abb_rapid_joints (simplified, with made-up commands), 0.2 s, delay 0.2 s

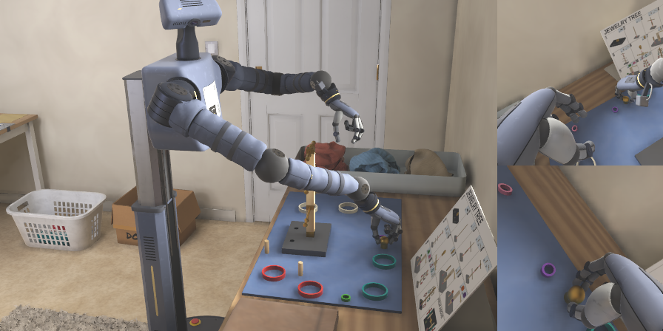R joints 61 6 -90 44 54 -33 28, 673 -12 42, 0 0 -100, 91 42 0, 23, tips 15 28 124, 24 67 126, 6 65 125, -10 41 59, -21 40 53. L joints 56 58 -55 118 59 -66 55, 530 186 311, -3 -30 -96, -100 9 0, 38, tips 15 -21 125, 24 -73 126, 6 -73 125, -10 -40 66, -22 -39 60. Torso joints 819. Base. Camera 655 -1616 892, -24 91 -35, 97 24 -4
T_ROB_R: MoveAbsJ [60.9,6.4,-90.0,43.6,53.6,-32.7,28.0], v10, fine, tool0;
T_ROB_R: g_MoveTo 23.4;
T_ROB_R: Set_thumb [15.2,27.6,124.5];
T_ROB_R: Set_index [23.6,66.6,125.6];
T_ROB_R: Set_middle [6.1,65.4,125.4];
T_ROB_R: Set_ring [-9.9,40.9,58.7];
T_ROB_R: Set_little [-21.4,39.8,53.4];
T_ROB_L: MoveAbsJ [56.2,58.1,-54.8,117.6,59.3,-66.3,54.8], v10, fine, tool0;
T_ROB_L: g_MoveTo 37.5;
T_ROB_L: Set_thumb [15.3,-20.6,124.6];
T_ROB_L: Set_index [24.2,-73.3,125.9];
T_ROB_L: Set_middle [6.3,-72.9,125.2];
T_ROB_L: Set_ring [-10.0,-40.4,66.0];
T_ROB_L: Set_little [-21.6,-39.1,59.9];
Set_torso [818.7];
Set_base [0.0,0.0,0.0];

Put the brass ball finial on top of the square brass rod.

T_ROB_R: MoveAbsJ [67.1,16.1,-91.1,66.2,49.9,-42.6,37.6], v500, fine, tool0;
T_ROB_R: g_MoveTo 8.7;
T_ROB_R: Set_thumb [15.9,38.9,121.8];
T_ROB_R: Set_index [22.9,61.2,124.3];
T_ROB_R: Set_middle [6.0,59.0,123.3];
T_ROB_R: Set_ring [-9.9,41.7,56.6];
T_ROB_R: Set_little [-21.4,41.0,51.8];
T_ROB_L: MoveAbsJ [56.2,58.2,-54.8,117.7,59.2,-66.2,54.9], v10, fine, tool0;
T_ROB_L: g_MoveTo 37.9;
T_ROB_L: Set_thumb [15.4,-20.1,124.6];
T_ROB_L: Set_index [24.2,-73.9,125.9];
T_ROB_L: Set_middle [6.2,-73.0,125.2];
T_ROB_L: Set_ring [-10.0,-40.4,65.8];
T_ROB_L: Set_little [-21.4,-39.1,59.9];
